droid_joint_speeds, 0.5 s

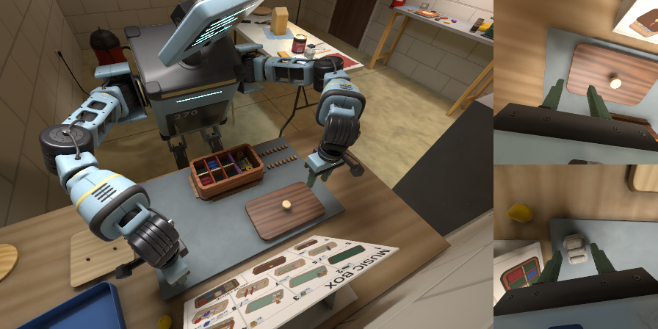R joints 134 27 -114 61 -70 82 105, 652 -251 45, -1 0 -100, -97 -26 1, 54. L joints 137 31 -102 73 105 -91 40, 612 225 120, 0 1 -100, 0 -100 -1, 45. Torso joints 362. Base. Camera 880 -180 681, -57 31 -76, 45 89 3

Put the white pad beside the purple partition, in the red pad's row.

[0.00, 0.00, 0.00, 0.00, 0.00, -0.01, 0.00, 0.71, 0.00, 0.00, 0.00, 0.00, 0.00, 0.00, 0.00, 0.59, 0.000, 0.000, 0.000, 0.000]
